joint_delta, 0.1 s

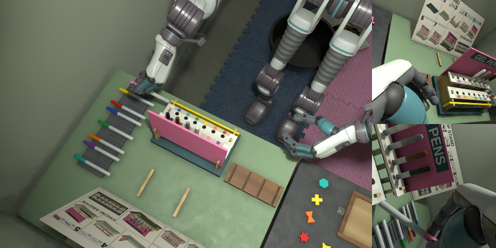R joints 6 28 3 131 6 -61 -21, 587 -375 173, 44 -51 -74, 86 47 18, 6, tips 22 44 153, 29 70 154, 6 70 154. L joints 0 21 0 133 57 -70 49, 441 86 163, -13 -88 -47, -95 -3 31, 40, tips 21 -28 153, 30 -88 155, 6 -88 154. Torso joints 526. Camera 927 46 1147, -30 -22 -93, -57 82 -1

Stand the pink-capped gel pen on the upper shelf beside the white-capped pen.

R488486449549425523462494t502522492i500485494m501493496 L500500500500499500500501t500501500i500500500m500500500
